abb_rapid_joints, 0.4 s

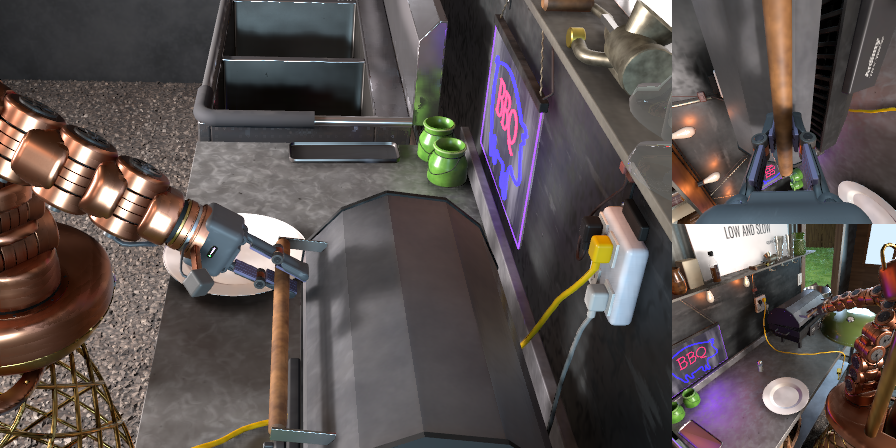R joints 43 1 23 30 11 7 18, 510 -302 314, 86 0 -51, -51 0 -86, 17. Torso joints 622. Camera 512 -1240 995, 5 84 -54, 100 -3 3
MoveAbsJ [42.9,1.2,23.3,29.5,10.7,6.9,18.2], vmax, fine, tool0;
g_MoveTo 17.4;
Set_torso [622.0];

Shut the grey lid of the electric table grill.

MoveAbsJ [46.1,1.9,24.8,30.7,8.3,5.9,15.2], vmax, fine, tool0;
g_MoveTo 13.1;
